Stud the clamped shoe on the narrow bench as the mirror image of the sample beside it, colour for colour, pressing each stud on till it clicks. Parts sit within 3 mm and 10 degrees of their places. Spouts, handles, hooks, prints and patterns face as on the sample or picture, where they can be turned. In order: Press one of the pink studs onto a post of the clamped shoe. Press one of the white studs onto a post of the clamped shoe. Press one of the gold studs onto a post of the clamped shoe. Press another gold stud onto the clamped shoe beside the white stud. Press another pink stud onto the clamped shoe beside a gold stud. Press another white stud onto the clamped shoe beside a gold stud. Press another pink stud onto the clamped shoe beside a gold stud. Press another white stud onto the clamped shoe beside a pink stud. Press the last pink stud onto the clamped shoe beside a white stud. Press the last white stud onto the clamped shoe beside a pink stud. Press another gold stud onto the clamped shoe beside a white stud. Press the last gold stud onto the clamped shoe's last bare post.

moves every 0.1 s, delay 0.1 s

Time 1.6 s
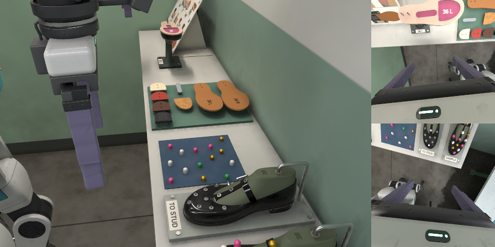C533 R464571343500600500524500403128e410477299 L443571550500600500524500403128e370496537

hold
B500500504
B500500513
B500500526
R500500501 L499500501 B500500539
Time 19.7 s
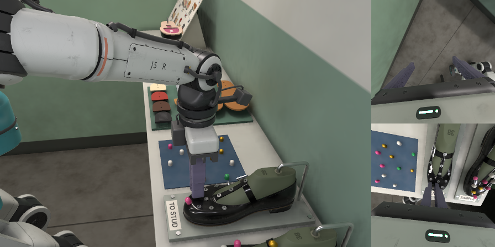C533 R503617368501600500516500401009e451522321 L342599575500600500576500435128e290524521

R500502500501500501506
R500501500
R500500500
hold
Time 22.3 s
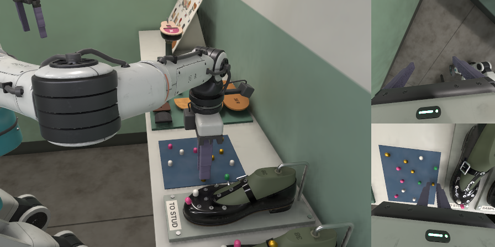C533 R508625391500600500510500401020e468542329 L342598575500600500576500436128e290524521

R500510500
R500506500
hold
hold
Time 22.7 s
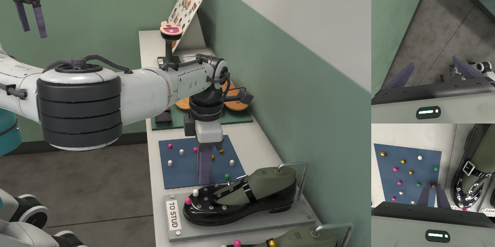C533 R508628391500600500510500401020e469543329 L342598575500600500576500436128e290524521

R500500500500500500479
hold
hold
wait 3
R500491500
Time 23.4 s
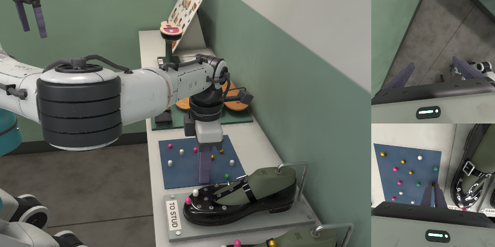C533 R508628391500600500510500401010e468543329 L342598575500600500576500436128e290524521

R499480498
R499470490501500500500
R498465480501500501500
R496469467501500501500
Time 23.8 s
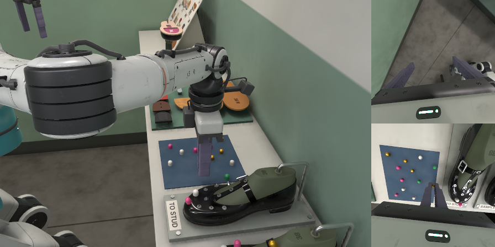C533 R507618388500600500510500401010e463532327 L342598575500600500576500436128e290524521

R495478457501500501500
R494487452502500501500
R494494454501500501500
R496500464500500501500
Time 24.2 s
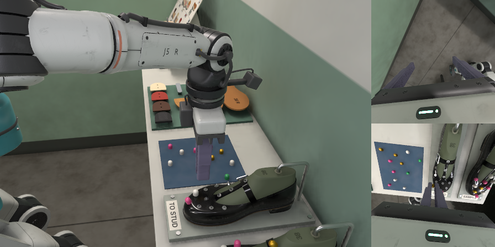C533 R505609369499600504510504401010e448520320 L342598575500600500576500436128e290524521

R497504476
R499504488
hold
hold
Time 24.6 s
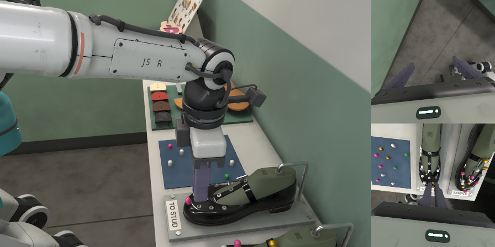C533 R504610360498600503510504401010e445519318 L342598575500600500576500436128e290524521

hold
R500506501
R500512501
R500513501
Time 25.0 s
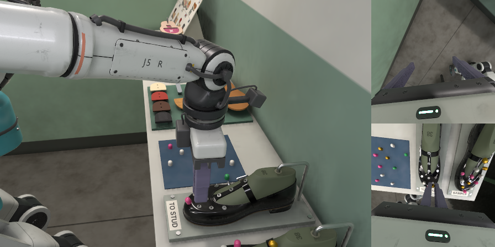C533 R504612360498600503510503401010e446520319 L342598575500600500576500436128e290524521

R500510500
R500508500
R500507500
R500507500
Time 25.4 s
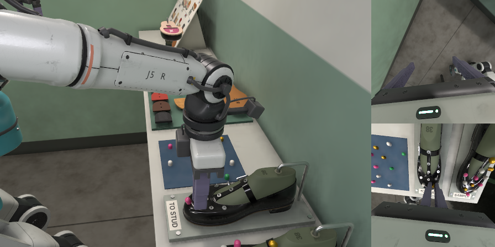C533 R504616360498600503510503401010e447521319 L342598575500600500576500436128e290524521

R500511500
R500514500
R500516500
R500517500
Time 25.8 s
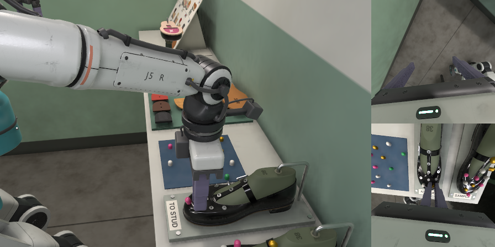C533 R504616360499600503510503401010e448521319 L342599575500600500576500435128e290524521

hold
hold
R500509500500500501510
R500502500500500501506
R500501500
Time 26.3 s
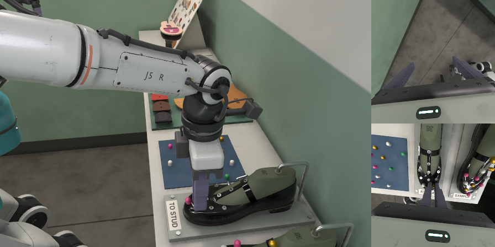C533 R504617360499600503510503401010e448521319 L342599575500600500576500436128e290524521

hold
R500498500
hold
hold
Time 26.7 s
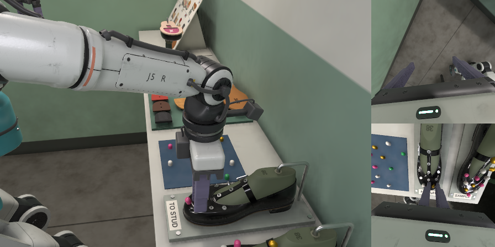C533 R504617360498600503510503401016e448521319 L342598575500600500576500436128e290524521

hold
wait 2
R500493501
R501487504500500500505
R504487515
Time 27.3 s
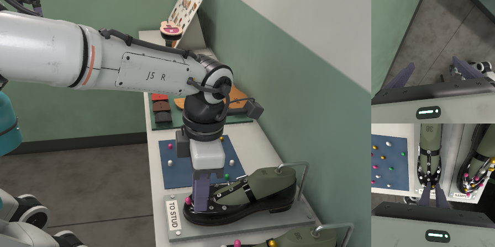C533 R504614361499600503510503401016e447520319 L342598575500600500576500436128e290524521

R506492528500499500500
R509498539
R510502545499499500500
R511504548499498499500
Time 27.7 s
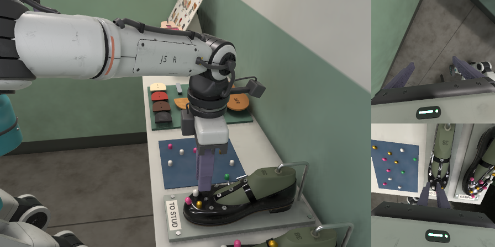C533 R507611374499600503512503401021e458527323 L342598575500600500576500436128e290524521

R510505547499498499500
R508504537
R507503527500499499500
R506502522e517579521
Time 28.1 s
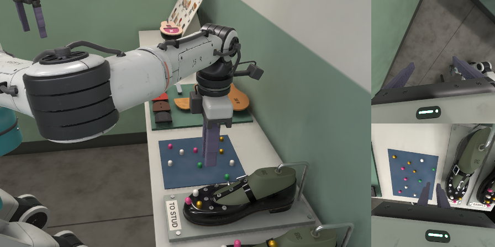C533 R511613392499600500514500401021e471553331 L342598575500600500576500436128e290524521

R506504522e513556527
R507506530500499499500e513533531
R507514536e514522535
R506518530499499499500e510513527
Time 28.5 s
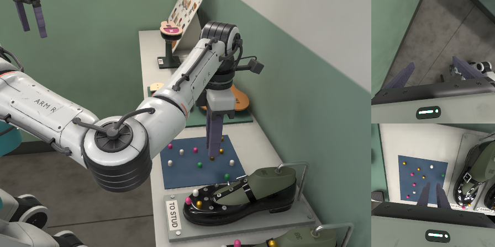C533 R514616404499600501514501401021e477571344 L342598575500600500576500436128e290524521

R504519516
R502513506
R500506502501499500500
hold
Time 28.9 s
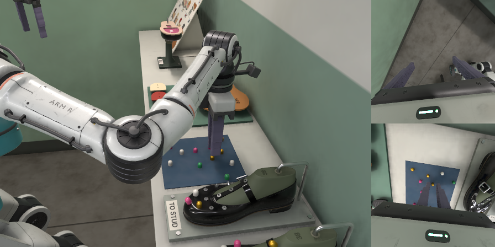C533 R515623410500600500515500401021e478574348 L342598575500600500576500436128e290524521

hold
R500505499
R500510499
R500511500
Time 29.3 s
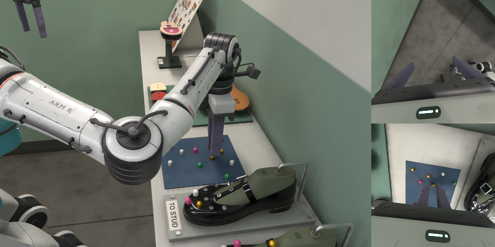C533 R515625410500600500516500401021e477574347 L342598575500600500576500436128e290524521

R500510500
hold
R500502500
hold
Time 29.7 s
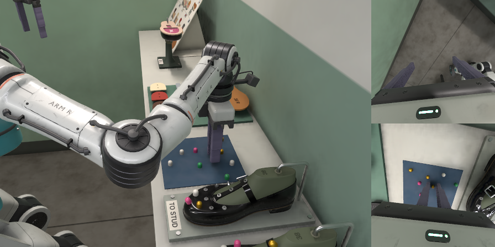C533 R515628410500600500516500401021e477574347 L342598575500600500576500436128e290524521

R500500500500500500479
hold
hold
hold
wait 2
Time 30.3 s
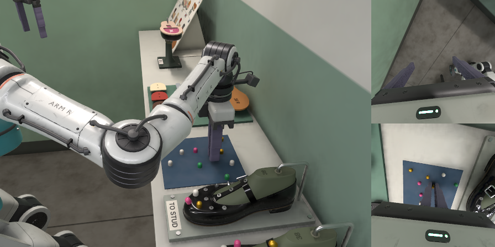C533 R515628410500600500516500401009e477574347 L342598575500600500576500436128e290524521

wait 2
R500492498
R499484494
R497479482
R495479469
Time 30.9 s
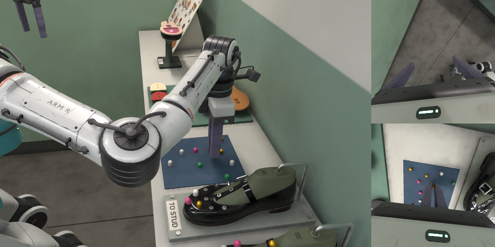C533 R514622406500600500516500401009e476571344 L342598575500600500576500436128e290524521

R494481459501500500500
R493482455
R493482454e470421467
R493482453500500500500e465433476
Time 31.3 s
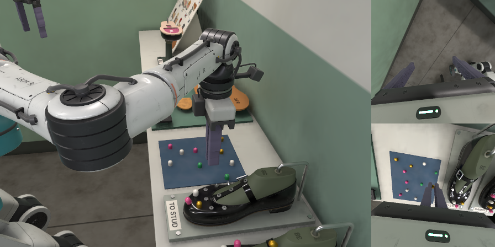C533 R511614387501600501516501401009e466542327 L342598575500600500576500436128e290524521

R494484452e464451480
R493487454500500500500e466467483
R495493464
R496500476500500500500
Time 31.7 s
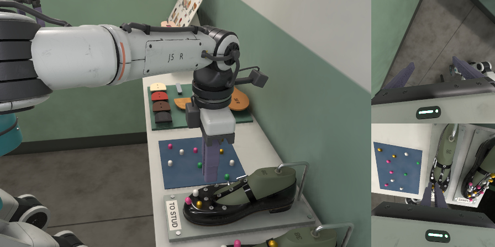C533 R509609368501600502516502401009e452526319 L342598575500600500576500436128e290524521

R499502488
hold
R500500499
hold
R500501500
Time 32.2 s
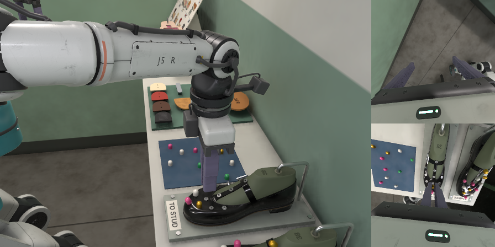C533 R508609365501600502516502401009e450524318 L342598575500600500576500436128e290524521

R501508501
R501516501
R500516500
R500511500
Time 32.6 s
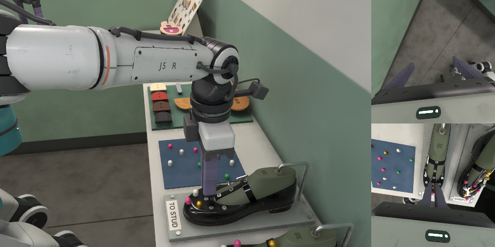C533 R508614365501600502516502401009e451526319 L342598575500600500576500436128e290524521

R500508500
R500508500
R500508500
R500511500
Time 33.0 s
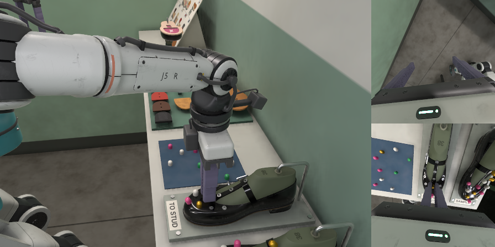C533 R508616365502600502516501401009e452526319 L342598575500600500576500436128e290524521

R500514500
R500517500
R500517500
hold
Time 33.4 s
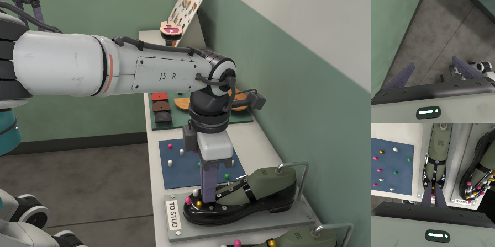C533 R508616365502600502516501401009e452526319 L342599575500600500576500436128e290524521

hold
R500509500500500501510
R500502500500500501506
R500501500
hold
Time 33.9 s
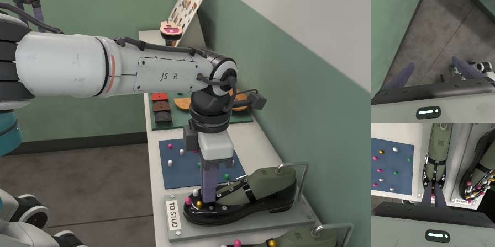C533 R508617365501600502516501401018e452526319 L342599575500600500576500436128e290524521

hold
R500499500
hold
hold
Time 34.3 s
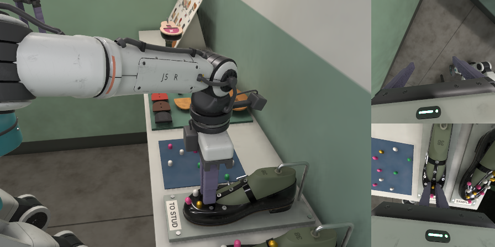C533 R508617365501600502516501401015e452526319 L342598575500600500576500436128e290524521

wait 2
R500493501
R500487504500500500505
R499488515
R497494528
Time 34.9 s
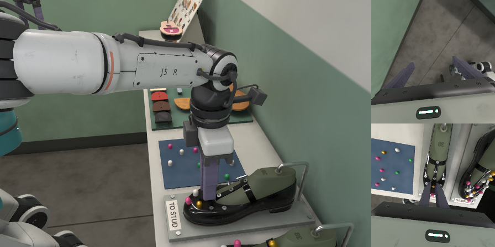C533 R508613367501600502516501401015e452526319 L342598575500600500576500436128e290524521

R496501539
R496506545499500501500
R496508548
R496509548
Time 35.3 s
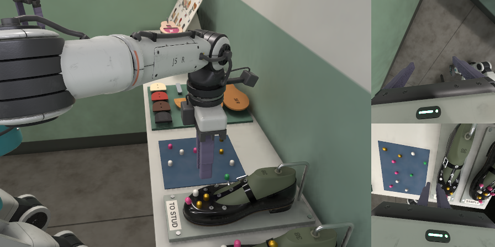C533 R507614385501600500516500401020e464538325 L342598575500600500576500436128e290524521

R495509546
R496509545500500500500e525575535
R496510546e521562544
R496511545e516542545
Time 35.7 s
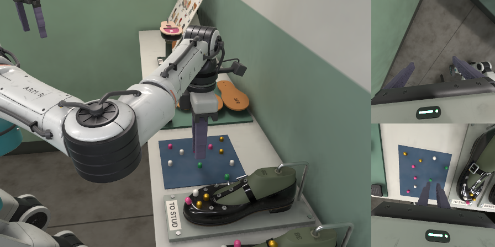C533 R505617405500600500515500401020e475567340 L342598575500600500576500435128e290524521

R496513533e509522530
R498513520500500500500e505507516
R499508510e502502506
Re500500500
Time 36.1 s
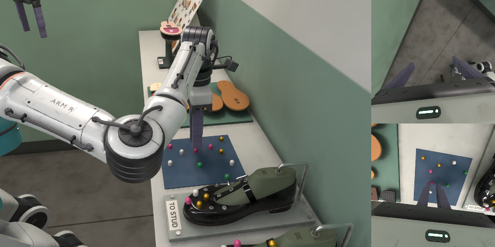C533 R504623418500600500515500401020e478574350 L342598575500600500576500436128e290524521

hold
hold
R500506500
R500511500
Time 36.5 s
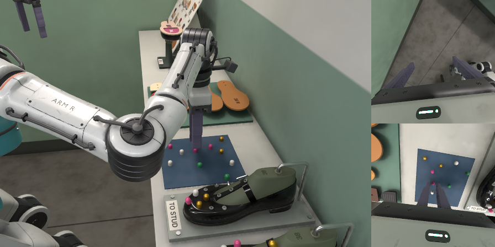C533 R504623418500600500516500401020e478574350 L342598575500600500576500436128e290524521

R500512499
R500509499
R500505500
hold
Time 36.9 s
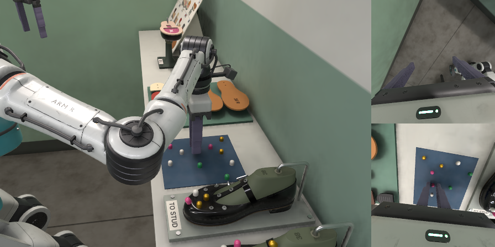C533 R503628418500600500516500401020e478574349 L342598575500600500576500436128e290524521

hold
R500500500500500500479
hold
hold
hold
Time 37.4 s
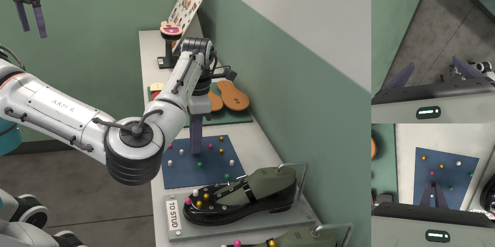C533 R504628418500600500516500401010e478574349 L342598575500600500576500436128e290524521

hold
hold
R500492498
R500484494
R502480481
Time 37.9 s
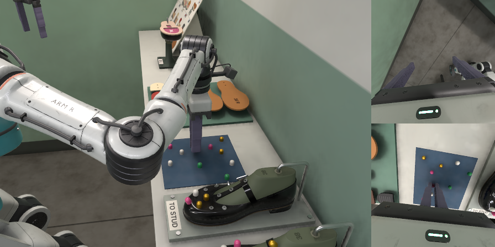C533 R504624417500600500516500401010e478573348 L342598575500600500576500436128e290524521

R503480467
R504482457500500500500
R503483453
R503483452500500499500
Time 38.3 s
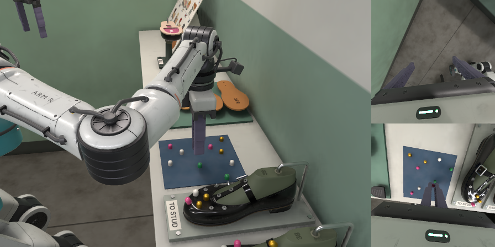C533 R505616399501600500516500401010e471555332 L342598575500600500576500435128e290524521

R504484451e468435470
R504486451500500499500
R504488454
R503495464
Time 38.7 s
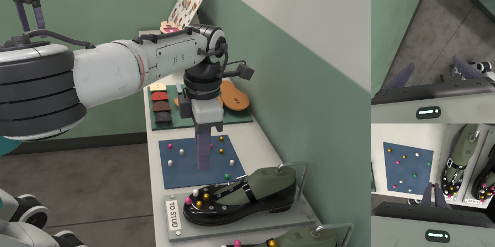C533 R507610378503600501516500401010e457531321 L342598575500600500576500436128e290524521

R503501476
R502503488
hold
hold
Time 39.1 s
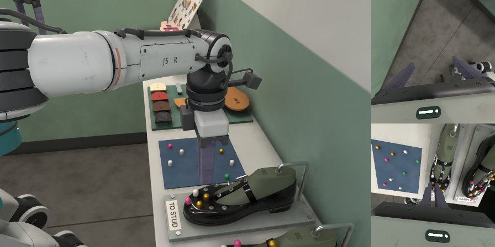C533 R507610371503600500516500401010e453528319 L342598575500600500576500436128e290524521

hold
R500506500
R500511500
R500512501
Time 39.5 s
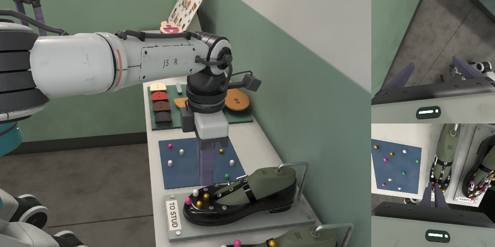C533 R507613372502600500516500401010e454529319 L342598575500600500576500436128e290524521

R501510501
R500508500
R500507500
R500508500
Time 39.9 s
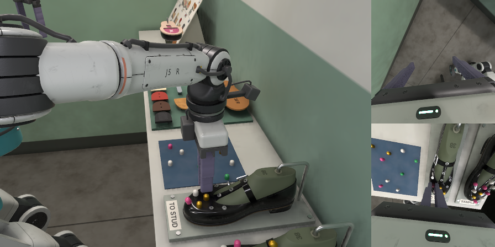C533 R507616372503600500516500401010e455530320 L342598575500600500576500436128e290524521

R500511500
R500514500
R500517500
R500517500
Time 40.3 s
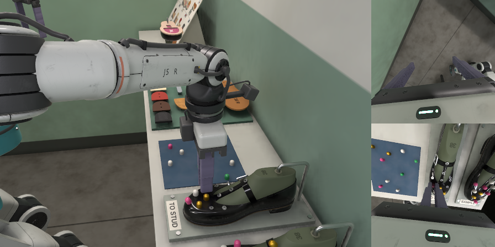C533 R507616372504600500515500401010e455530320 L342599575500600500576500435128e290524521

hold
hold
R500509500500500501510
R500502500500500501506
R500501500
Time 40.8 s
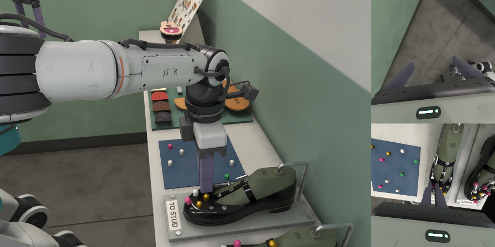C533 R507616372503600500515500401010e455530320 L342599575500600500576500436128e290524521

R500500500
hold
hold
hold
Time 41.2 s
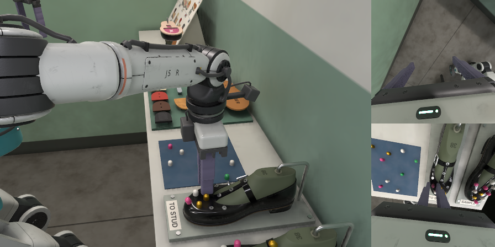C533 R507617372503600500516500401019e455530320 L342598575500600500576500436128e290524521

hold
hold
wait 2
R500493501
R501488504500499500505
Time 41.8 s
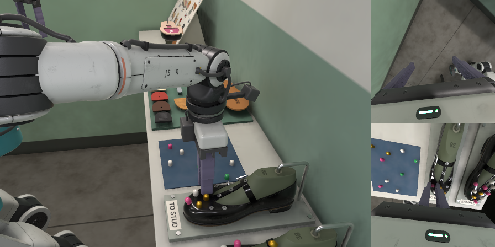C533 R507616372503600500515500401016e454529320 L342598575500600500576500436128e290524521

R507489512
R512495522500498501500
R518501531500496501500
R522505538500495500500
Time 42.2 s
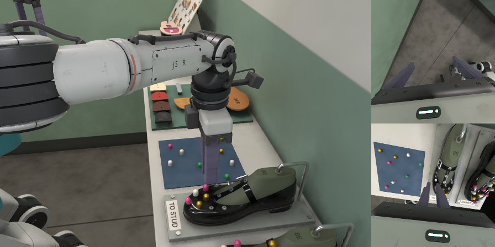C533 R511612379502600500518500402021e463538324 L342598575500600500576500436128e290524521

R523509540500494501500
R523511539500494501500e531573542
R521514537500495500500e523555545
R518515535499495499500
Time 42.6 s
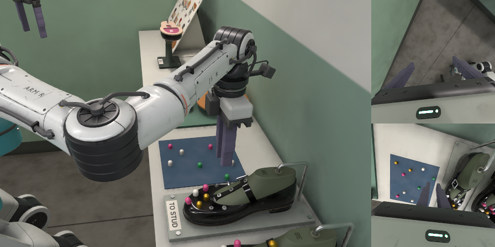C533 R521616396500600501527501404021e476566341 L342598575500600500576500436128e290524521

R513516525
R508514514500498500500
R504508505
hold
